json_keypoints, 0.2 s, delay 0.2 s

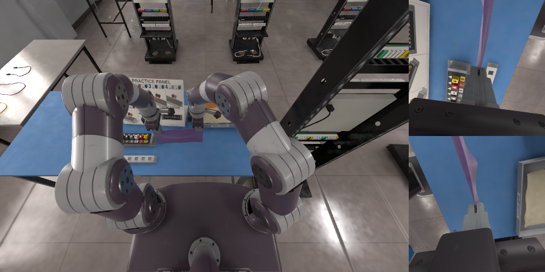R 440 29 216, 2 0 -100, 100 0 2, 2. L 428 230 214, 4 1 -100, -100 0 -4, 2. Base. Camera 12 2 848, 52 0 -86, 0 -100 0
{"right": {"points": [437.7, 29.3, 335.7, 428.7, 28.7, 215.5, 451.0, 28.7, 215.9]}, "left": {"points": [424.2, 228.8, 334.2, 417.3, 229.6, 213.9, 439.6, 229.6, 214.7]}, "base": [0.0, 0.0, 0.000]}

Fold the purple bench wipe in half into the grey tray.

{"right": {"points": [438.2, -1.7, 333.9, 442.5, -2.4, 213.5, 463.0, -2.3, 216.0]}, "left": {"points": [425.8, 197.8, 333.0, 431.6, 198.6, 212.7, 453.0, 198.6, 215.7]}}
